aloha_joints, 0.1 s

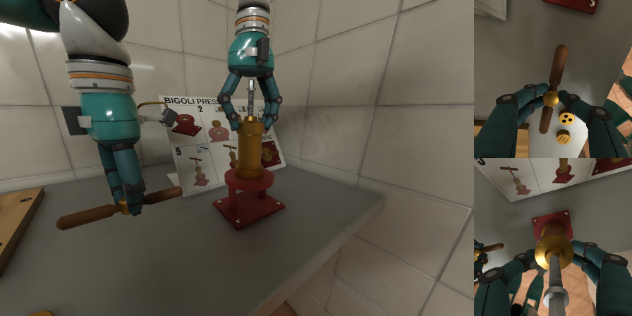R joints 118 41 -79 83 102 -90 133, 527 -26 201, 1 0 -100, 41 -91 1, 50, tips 0 -33 145, 12 35 146, -12 34 147. L joints 101 67 -80 125 -90 80 -57, 402 157 99, 1 0 -100, -72 -69 0, 14, tips 0 16 145, 12 -14 146, -12 -18 146. Torso joints 428. Base. Head 0 17. Camera 196 1 228, 96 0 -30, 0 -100 0
[1.766, 1.174, -1.397, 2.175, -1.567, 1.396, -0.988, 0.11, 0.000, 0.016, 0.145, 0.012, -0.014, 0.146, -0.012, -0.018, 0.146, 2.061, 0.715, -1.387, 1.442, 1.779, -1.568, 2.321, 0.40, 0.000, -0.033, 0.145, 0.012, 0.035, 0.146, -0.012, 0.034, 0.147, 0.428, 0.000, 0.000, 0.000, 0.000, 0.301]

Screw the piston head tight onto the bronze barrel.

[1.761, 1.169, -1.401, 2.172, -1.571, 1.394, -0.987, 0.00, 0.000, 0.006, 0.141, 0.012, -0.009, 0.145, -0.012, -0.007, 0.142, 2.074, 0.714, -1.420, 1.435, 1.799, -1.552, 2.792, 0.28, 0.000, -0.001, 0.133, 0.012, 0.009, 0.140, -0.012, 0.008, 0.140, 0.430, 0.000, 0.000, 0.000, 0.001, 0.301]
